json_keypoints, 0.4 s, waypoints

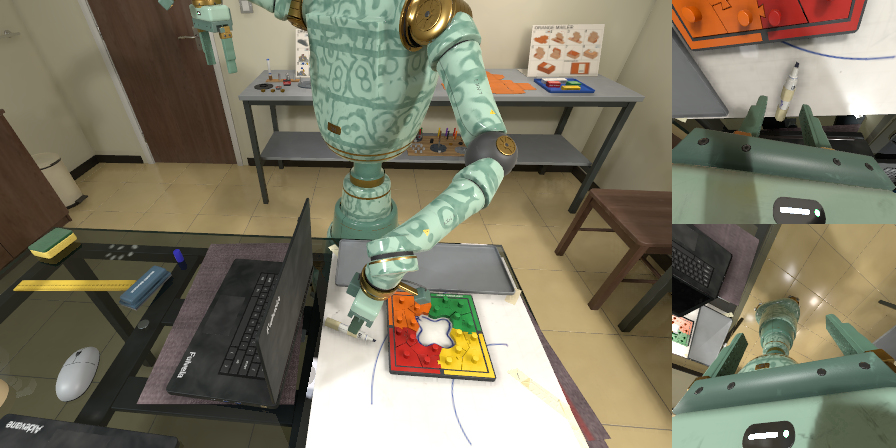R 387 -143 1207, 0 0 -100, 0 -100 0, 110. L 447 424 815, 10 -24 -97, 91 42 -1, 46. Base. Camera 734 708 1390, -49 -60 -63, -76 65 -3
{"right": {"points": [386.8, -143.3, 1326.8, 386.8, -78.5, 1206.7, 386.9, -208.5, 1207.0]}, "left": {"points": [434.4, 452.6, 930.4, 476.3, 437.4, 814.2, 416.8, 409.7, 814.9]}, "base": [0.0, 0.0, 0.000]}

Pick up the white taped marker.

{"right": {"points": [386.1, -143.6, 1327.1, 386.1, -78.7, 1207.0, 386.1, -208.7, 1207.1]}, "left": {"points": [439.8, 451.7, 908.5, 482.4, 436.6, 792.6, 422.8, 409.1, 792.8]}, "base": [0.1, -0.1, 0.000]}
